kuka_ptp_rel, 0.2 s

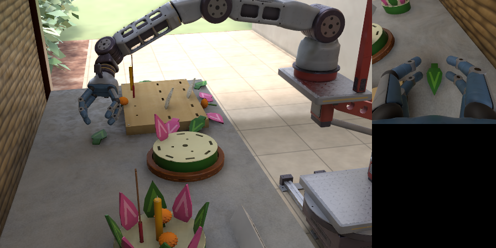R joints -4 73 43 63 62 -14, 1109 253 887, 20 80 -57, 97 -23 1, 50, tips 18 -33 147, 18 33 147, -18 33 146, -18 -33 147. Torso joints 392. Base. Camera 1038 1387 1379, -15 -89 -43, -98 18 -2

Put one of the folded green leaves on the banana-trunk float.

PTP_REL {A1 -0.28, A2 -0.03, A3 1.66, A4 0.35, A5 -2.03, A6 -0.80}
